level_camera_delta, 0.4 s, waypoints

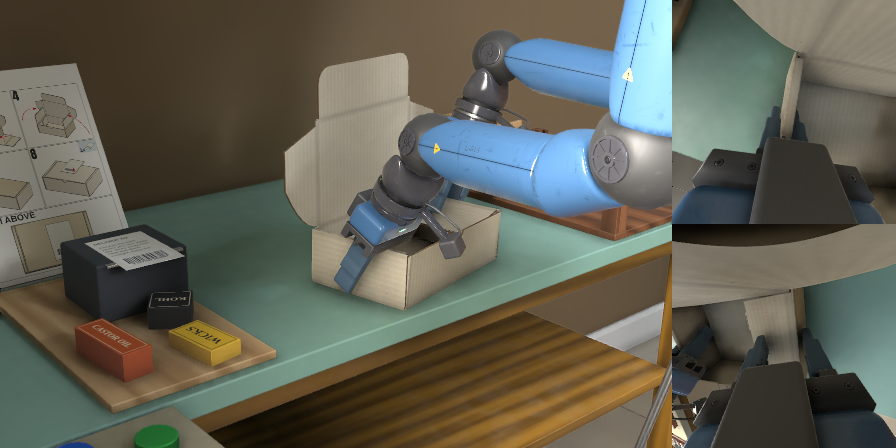R 157 392 1276, -33 94 -9, 55 27 79, 50. L 21 442 1110, -41 86 30, 62 2 78, 13. Base. Camera 466, 0 32 95, 100 0 0

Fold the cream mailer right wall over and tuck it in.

R496520502529508498501 L501507497498501505494 B500500500
